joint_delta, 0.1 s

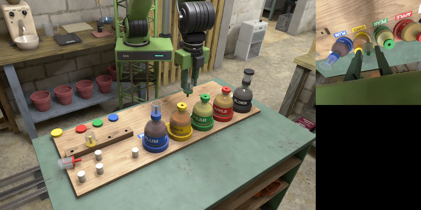R joints -14 34 99 0 46 -15, 830 194 198, 1 0 -100, -49 87 0, 34. Torso joints 649. Base. Camera 1564 29 638, -82 6 -58, 6 100 2

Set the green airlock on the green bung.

R466498490503513532466 B500500500
